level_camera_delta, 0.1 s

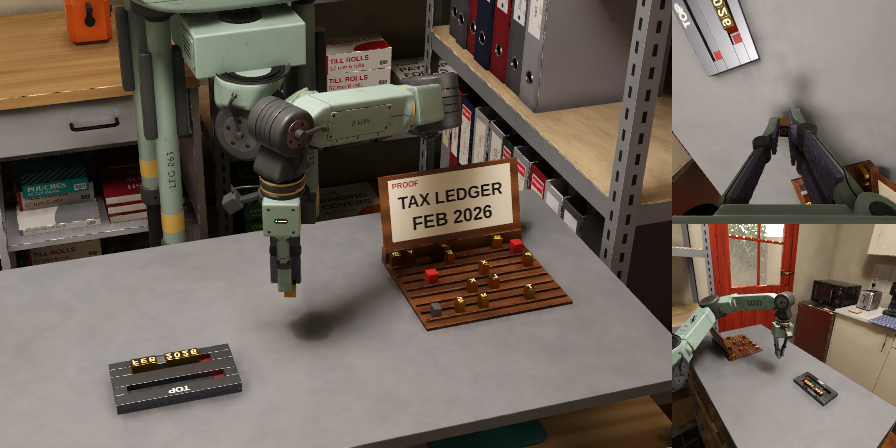R -73 886 1339, 0 100 1, 3 -1 100, 11. Base. Camera 998, 0 51 86, 100 0 0

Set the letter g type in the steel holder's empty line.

R472501475500535501498
